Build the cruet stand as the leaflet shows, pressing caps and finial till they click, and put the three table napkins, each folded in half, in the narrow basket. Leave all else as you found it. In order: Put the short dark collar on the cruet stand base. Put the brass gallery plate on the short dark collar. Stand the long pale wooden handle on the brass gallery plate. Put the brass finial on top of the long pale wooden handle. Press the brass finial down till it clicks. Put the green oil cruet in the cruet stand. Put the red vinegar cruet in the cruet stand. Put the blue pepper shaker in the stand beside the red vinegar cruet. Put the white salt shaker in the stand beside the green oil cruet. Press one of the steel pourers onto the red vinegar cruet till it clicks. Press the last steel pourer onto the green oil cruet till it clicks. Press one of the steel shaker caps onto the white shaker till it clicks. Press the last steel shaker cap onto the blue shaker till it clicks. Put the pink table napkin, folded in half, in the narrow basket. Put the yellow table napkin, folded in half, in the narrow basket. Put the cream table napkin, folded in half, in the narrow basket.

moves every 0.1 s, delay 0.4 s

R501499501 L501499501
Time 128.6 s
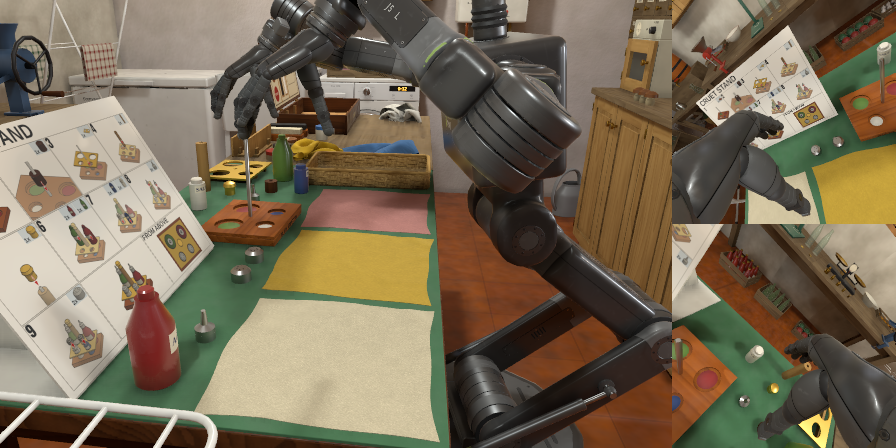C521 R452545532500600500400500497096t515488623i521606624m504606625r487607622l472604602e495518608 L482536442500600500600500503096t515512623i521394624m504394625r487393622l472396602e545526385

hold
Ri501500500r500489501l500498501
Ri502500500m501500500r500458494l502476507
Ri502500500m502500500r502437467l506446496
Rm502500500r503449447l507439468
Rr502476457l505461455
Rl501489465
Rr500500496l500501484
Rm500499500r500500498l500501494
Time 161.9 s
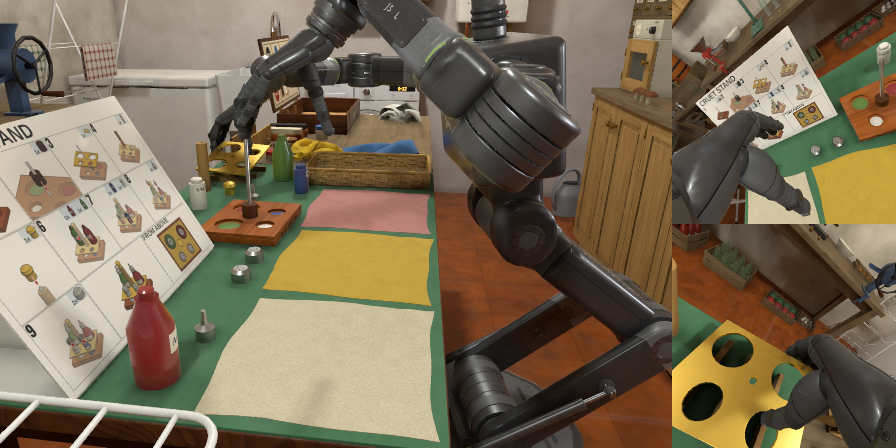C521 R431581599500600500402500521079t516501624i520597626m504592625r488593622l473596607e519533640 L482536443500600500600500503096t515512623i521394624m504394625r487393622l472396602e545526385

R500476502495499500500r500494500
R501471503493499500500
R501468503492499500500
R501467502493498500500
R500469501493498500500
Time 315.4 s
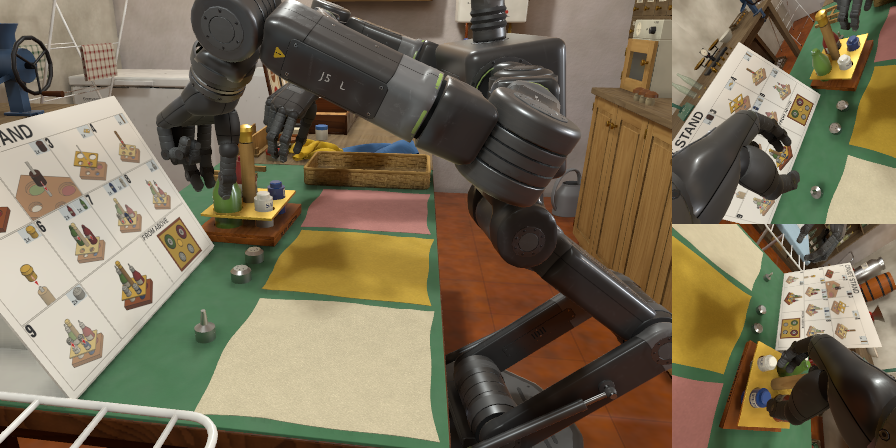C521 R477557501478597510452498412046t515516625i524577626m506577625r490540566l478539559e494502596 L461547411500600500566500425036t515479624i523428626m506428625r490460566l479461560e545529385

R490503526497514497500
R485504524496514498500
R482507523497514497500
R481506522497514498500
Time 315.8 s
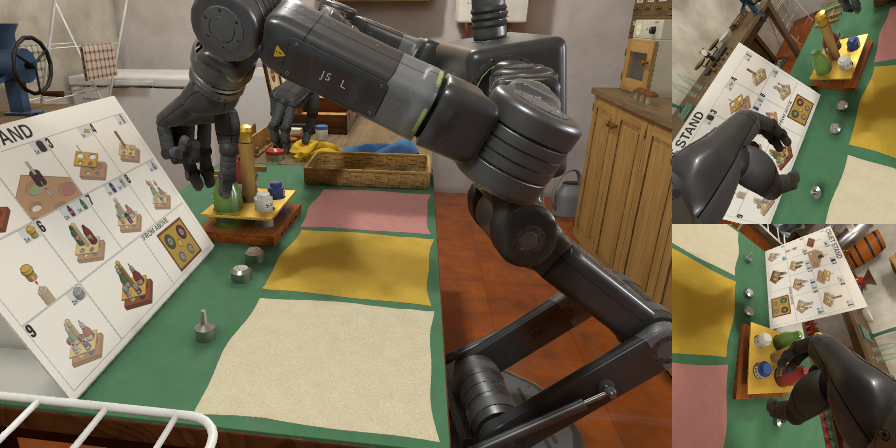C521 R479555513488599509434499425046t515516625i524577626m506577625r490540566l478539559e499502607 L462547411500600500566500425036t515479624i523428626m506428625r490460566l479461560e546529385

R481507522497514498500
R481507523497514498500
R481507522497514498500
R482509519497512498500
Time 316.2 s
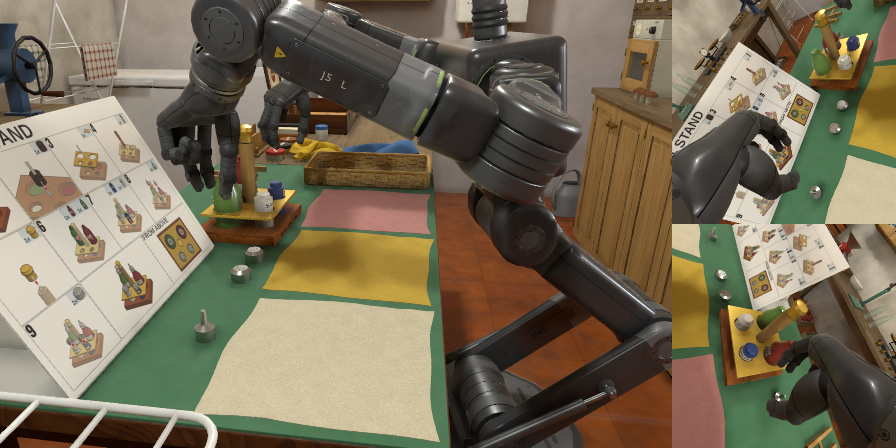C521 R473557523494600506420499440046t515516625i524577626m506577625r490540566l478539559e502505615 L461547411500600500566500425036t515479624i523428626m506428625r490460566l479461560e546529385

R483515514497509499500e501507504
R484522508498506500500e497511500
R485528502e493515496
R486531498t500501500i500499500m500499500
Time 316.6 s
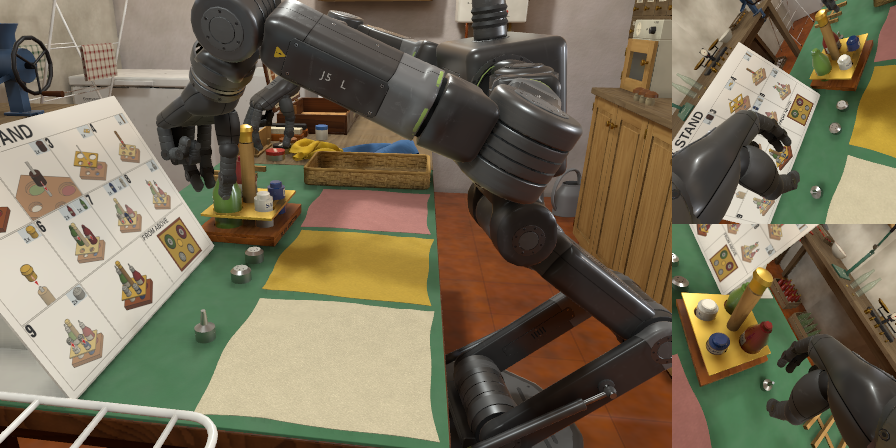C521 R464561533498600502409499459046t515516625i524577626m506577625r490540566l478539559e504509620 L461547411500600500566500425036t515479624i523428626m506428625r490460566l479461560e546529385

R489533498
R493533500m501500500
R497531500t500506499i500497499m500498499r500500499l501500499
R499527501t500503500i500498500m500498500r499500500l501500500e496513496
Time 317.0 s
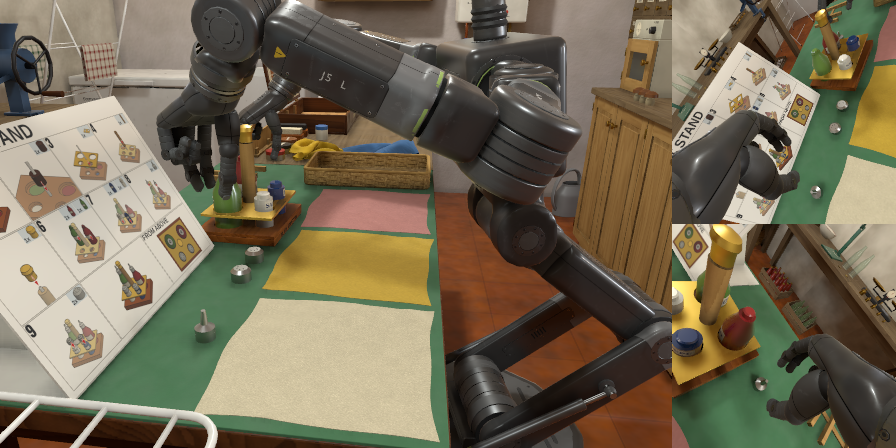C521 R457570536500600499405500468046t515516625i524577626m506577625r490540566l478539559e503514620 L461547411500600500566500425036t515479624i523428626m506428625r490460566l479461560e546529385

R501519500t500504500i500497500r500500499
R501512501t500499500i500500501r500500501
R501505501i500501500
Ri500501500
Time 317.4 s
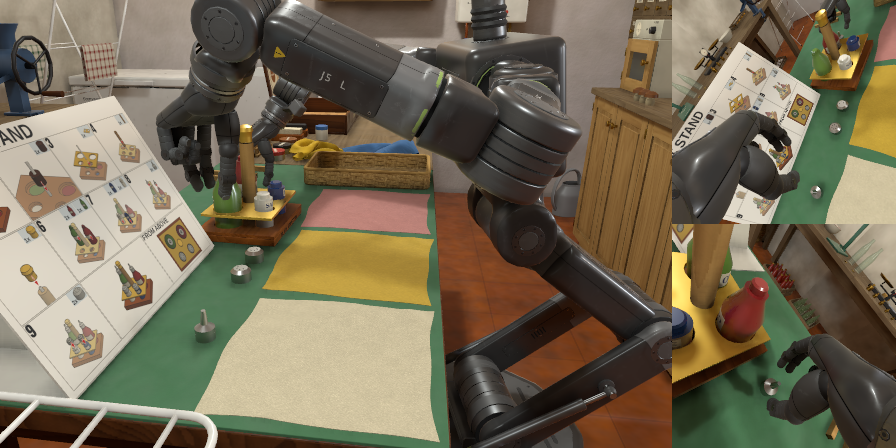C521 R453585535500600500405500468043t515518624i524576625m506576625r490540566l479539559e500522618 L461547411500600500566500425036t515479624i523428626m506428625r490460566l479461560e546529385

hold
hold
Rt500503500i500496500m500497500
Rt500505500i500494500m500495500
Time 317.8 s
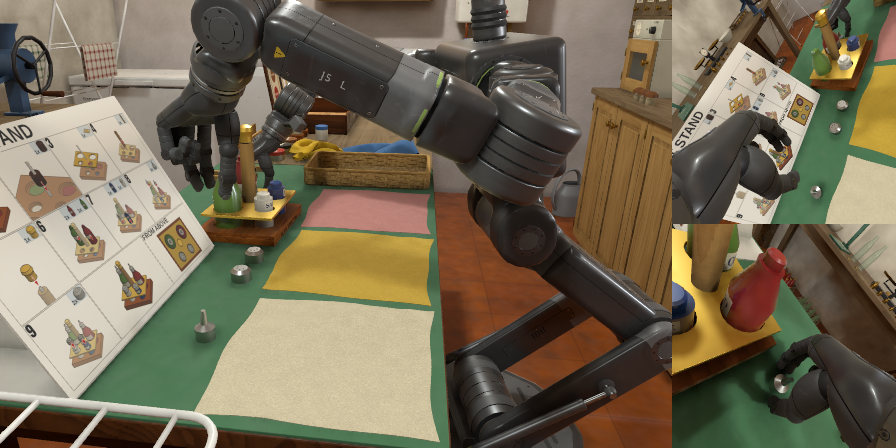C521 R453591535500600500405500468040t515520624i524574626m506575625r490540566l479539559e499525618 L461547411500600500566500425036t515479624i523428626m506428625r490460566l479461560e546529385

Ri500494500m500495500
Rt500504500i500494500m500495500
Rt500503500i500494500m500495500
Rt500503500i500494500m500495500
Rt500504500i500494500m500495500
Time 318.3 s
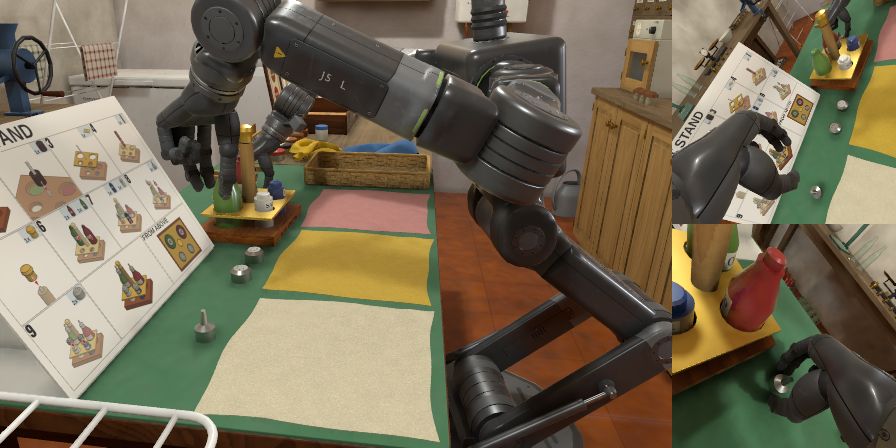C521 R453591535500600500405499468033t515522624i524570626m506571625r490540566l479539559e499525618 L461547411500600500566500425036t515479624i523428626m506428625r490460566l479461560e546529385

Rt500504500i500494500m500495500
Rt500499500i500498499m500495500
Rm500498500
Rt501512497i499493498m500497498r500500499l500500499
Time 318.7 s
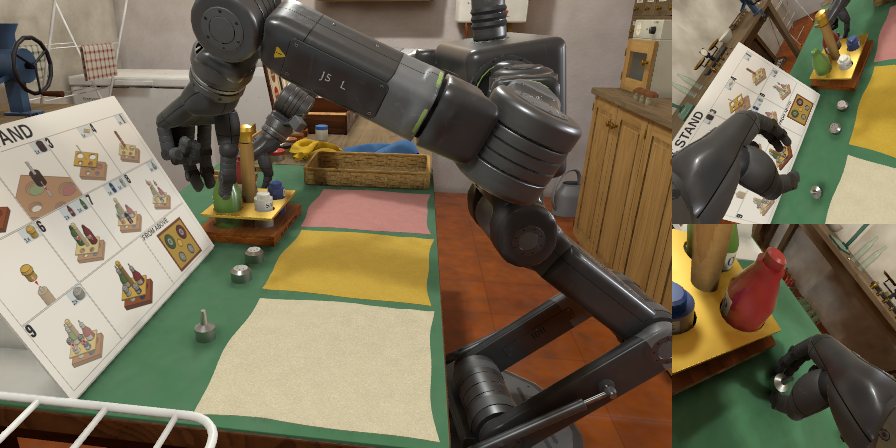C521 R453591535500600499405499468023t515526624i524563626m506565625r490540566l479539559e499525618 L461547411500600500566500425036t515479624i523428626m506428625r490460566l479461560e546529385

Rt502523493i498489497m500494496r500500497l500500497
Rt503529491i498486496m499490495
Rt503526491i497486495m499489495r500500497
Rt503524492i497485495r500500497l501501498
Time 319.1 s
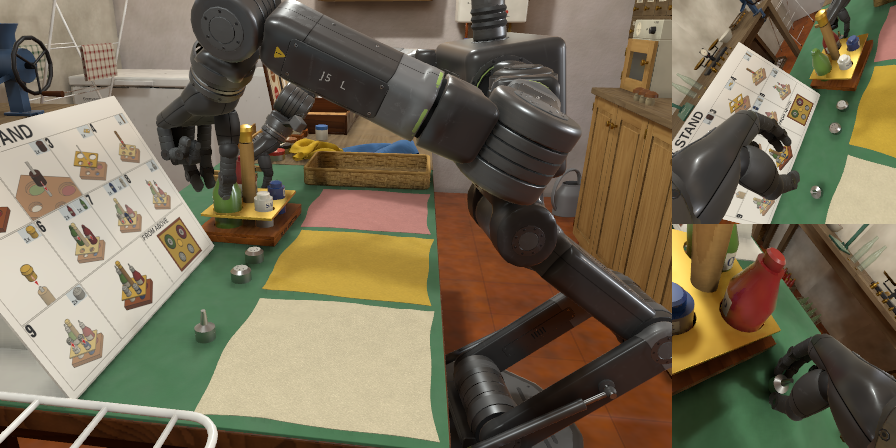C521 R453591535500600499405499468022t515525625i524561625m506561626r490540566l479539559e499525618 L461547411500600500566500425036t515479624i523428626m506428625r490460566l479461560e546529385

Rl501501498
Ri497485494r500500497l501501498
R501498501r500500497l500500498
R501495501
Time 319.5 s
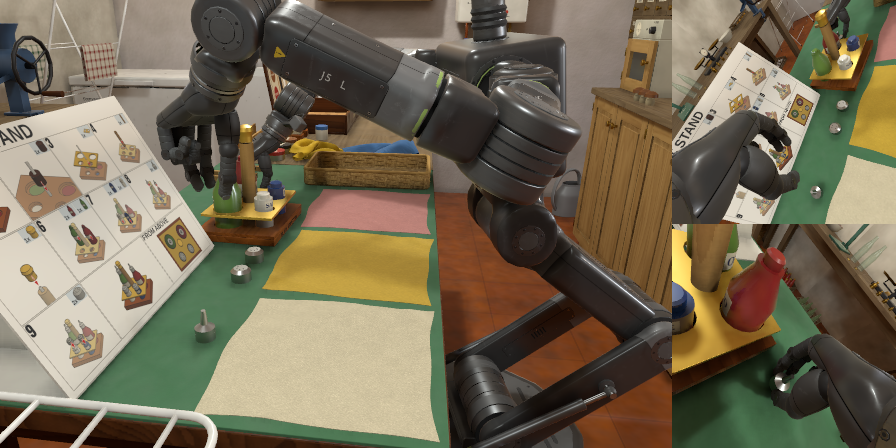C521 R453591535500600499405499468017t514530624i525561626m505561625r490540563l479539557e499525618 L461547411500600500566500425036t515479624i523428626m506428625r490460566l479461560e546529385

R501489501r500501497l500500498
R501480500
R501473500
R501469501t504524492r499501499l500501499
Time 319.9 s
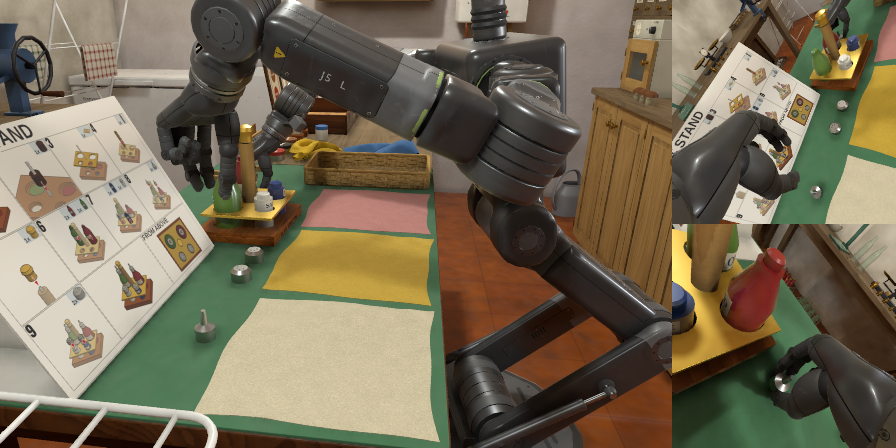C521 R453591535500600500405500468016t514529624i525560626m505561624r490540559l479540554e499525618 L461547411500600500566500425036t515479624i523428626m506428625r490460566l479461560e546529385

R500466501e503479499
R500465501
R501465500500500499500r500502499l500501499
R501467497500500498500
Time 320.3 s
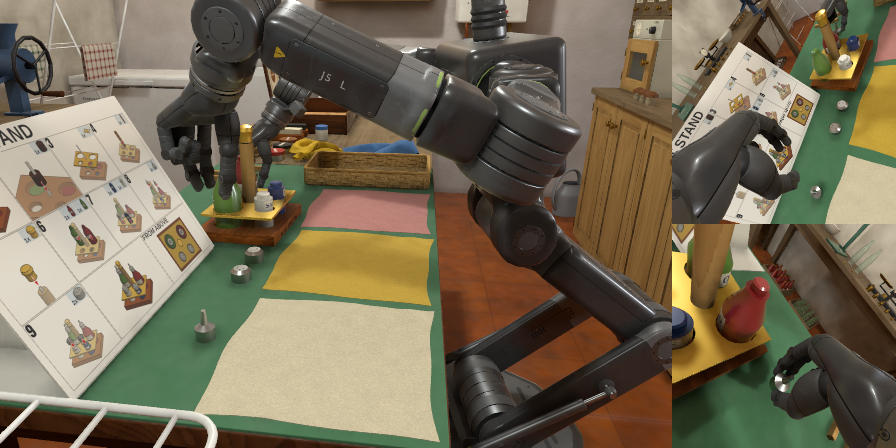C521 R453582535499600499405499468016t514529624i525560626m505561624r490541557l479540552e500521618 L461547411500600500566500425036t515479624i523428626m506428625r490460566l479461560e546529385

R500467493501500496500
R500469488501500493500
R499472483501500492500
R499477479501501493500
